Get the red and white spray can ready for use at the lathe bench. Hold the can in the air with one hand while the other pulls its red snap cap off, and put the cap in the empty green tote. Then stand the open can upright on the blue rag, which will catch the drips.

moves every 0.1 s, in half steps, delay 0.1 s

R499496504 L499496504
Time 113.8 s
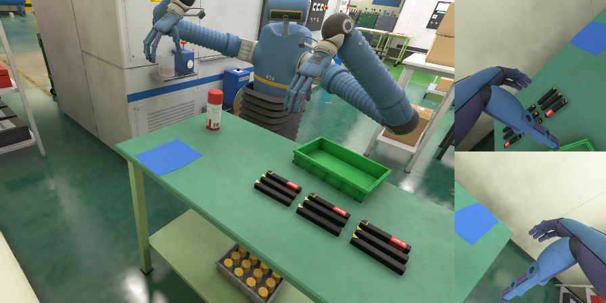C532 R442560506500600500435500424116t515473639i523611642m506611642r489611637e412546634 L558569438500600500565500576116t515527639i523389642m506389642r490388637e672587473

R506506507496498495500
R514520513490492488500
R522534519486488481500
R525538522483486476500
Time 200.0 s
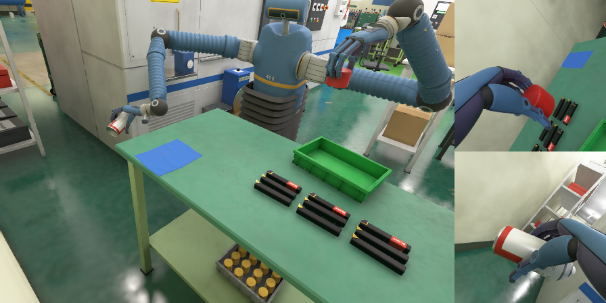C532 R374654540444583500418444511067t514500645i522584643m506581643r489580639e406564645 L584545440477597488588526540069t515498644i523414643m506414644r490419637e710569495

R519400493525474510500 L483500506500508500500
R522400491525474510500 L467504509500518500500
R525402488525474510500 L453506509500526500500
R531404485523474511500 L445508511500530500500
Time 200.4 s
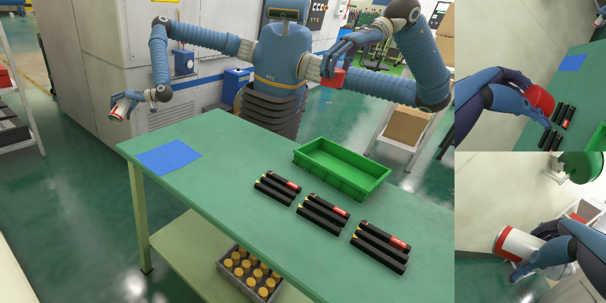C532 R379633537437578504423438483067t514500645i522584643m506581643r489580639e408549648 L578546441476597491592526529069t515498644i523414643m506414644r490419637e706569492

R540408483523474511500 L440510513503532501500e458498467
R548410479525474510500 L440510513501532502500e455496466
R554416474525474510500e523434489 L442508513500532500500e450498466
R559428471524474508500e526442481 L438510514500532500500
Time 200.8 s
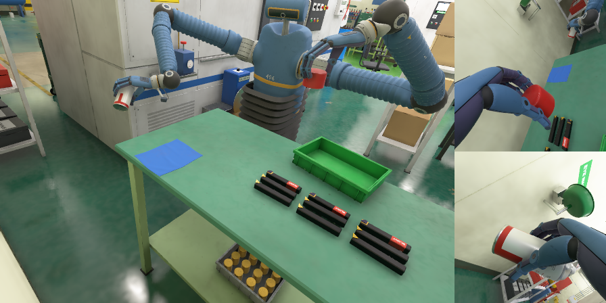C532 R387616533431572504433438460067t514500645i522584643m506581643r489580639e411537648 L567549443474597497596526509069t515498644i523414643m506414644r490419637e699568487

R568432465524474508500e529444473 L437508513501532502500
R574444464525472510500e531450467 L437512513501532502500
R580454459523472511500 L437510513500534500500
R583464460525474510500t500527502i499478496 L438510514500534500500
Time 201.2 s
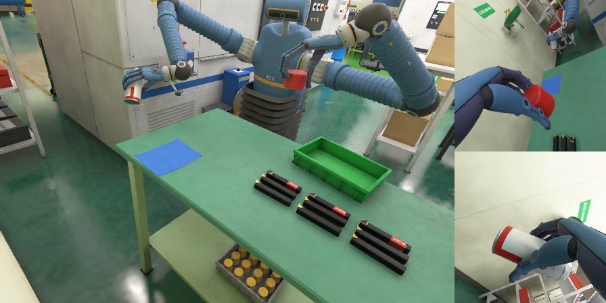C532 R404603523424565502450444434067t515500645i522584643m506581643r489580639e419522642 L551553446474597504595526482069t515498644i523414643m506414644r490419637e683570478

R584474457525474510500 L438510514500532500500
R588482457524474508500 L438510514500532500500e423504469
R589488455524474508500 L438510514500532500500e422504471
R587494456523472511500 L438510514500532500500e421504474
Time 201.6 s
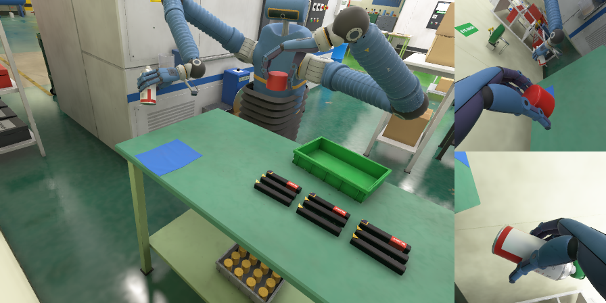C532 R422599513419559499469455416068t514499644i523584643m506581643r489580639e427514631 L538556449476596511588526460069t515498644i523414643m506414644r490419637e667570471

R587498456522472509500 L439512516500532500500
R588500457524474508500 L438512519500534500500
R588498457525474510500 L438512519500534500500
R587498456525472510500 L439512521500532500500
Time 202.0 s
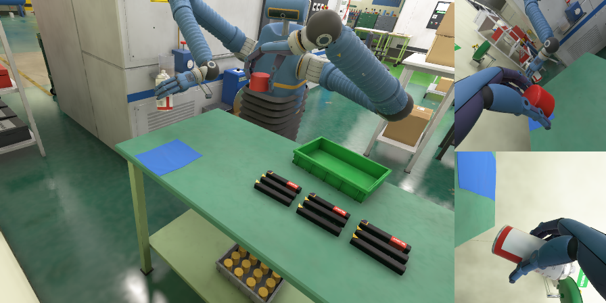C532 R439599503416554494487468406068t514499644i523584643m506581643r489580639e434510622 L527559452479596516576527441069t515498644i523414643m506414644r490419637e655571468

R587498456524472508500 L440514522500532500500e414508488
R586498456522474509500 L441514524500532500500e411504490
R586502456522474509500e536506445 L441514526500532500500e413506491
R587508456524474508500e502550450 L442516528500532500500e412508498
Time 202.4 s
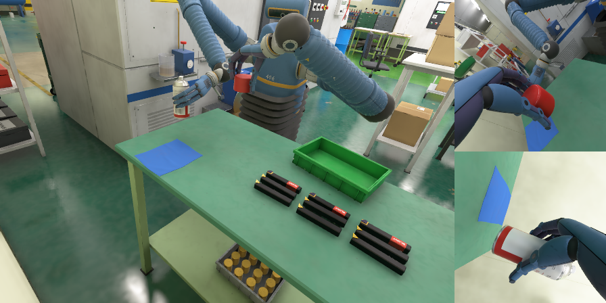C532 R460600491414548485511489401068t514499644i523584643m506581643r489580639e446505608 L513563457484596522557527423069t515498644i523414643m506414644r490419637e632573465

R583516456519478507500e477590447 L445516529500532500500e413508500
R577522456511486504500e489590436 L446514531500530500500e416506501
R571532459505494502500e517564430 L451514528500528500500e424506503
R566534462 L459512526500524500500e434504505
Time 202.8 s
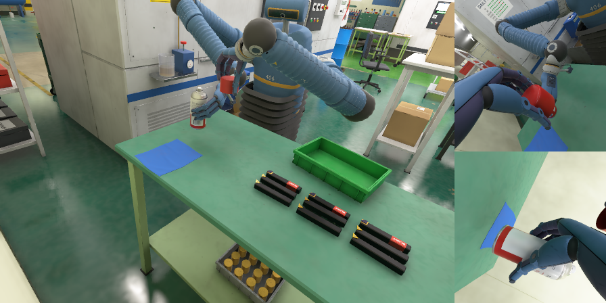C532 R476606481414547481522500402068t514499644i523584643m506581643r489580639e446520596 L501568463489596526538528412069t515498644i523414643m506414644r490419637e616574465

R554536469 L462512527
R542536477 L459514531500504500500
R531528481 L460512528
R523522487 L467508525
